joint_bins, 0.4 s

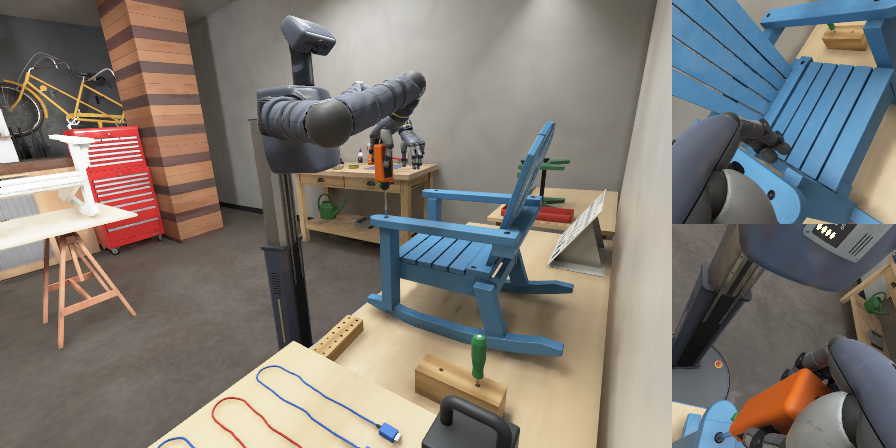R joints 83 43 -72 116 125 -91 -69, 342 -109 537, 2 1 -100, -82 57 -1, 35, tips 29 20 124, 20 70 126, 2 69 125, -13 65 121, -28 66 109. L joints 12 109 -26 139 100 -31 -11, 352 275 474, 0 0 -100, -67 74 0, 73, tips 15 -3 125, 23 -90 126, 6 -91 125, -10 -40 66, -22 -40 59. Torso joints 885. Base. Camera 593 -1061 664, -38 87 -30, 92 38 -7

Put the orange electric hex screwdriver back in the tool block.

128 127 128 127 128 128 128 55 122 124 130 128 130 129 128 130 129 129 126 128 128 128 128 128 128 128 127 129 128 127 193 128 128 128 128 128 128 128 128 128 128 128 128 128 128 128 128 128 128 128
